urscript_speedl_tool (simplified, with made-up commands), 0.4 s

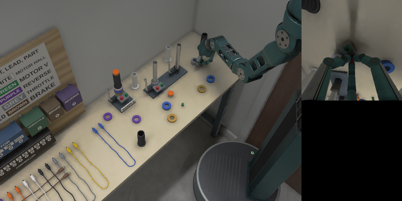R 276 1302 1171, -14 99 4, 24 7 -97, 7, tips 0 -11 152, 10 6 151, -11 6 151. Base. Camera 1338, -1 82 57, 100 1 0

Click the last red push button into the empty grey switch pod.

speedl(in_tool([0.000, 0.001, 0.003, 0.00, 0.00, 0.00]), a=5)
rq_move(233)
set_thumb([0.000, -0.024, 0.009])
set_index([0.029, 0.013, 0.013])
set_middle([-0.027, 0.013, 0.011])
set_base([0.000, 0.000, 0.000])
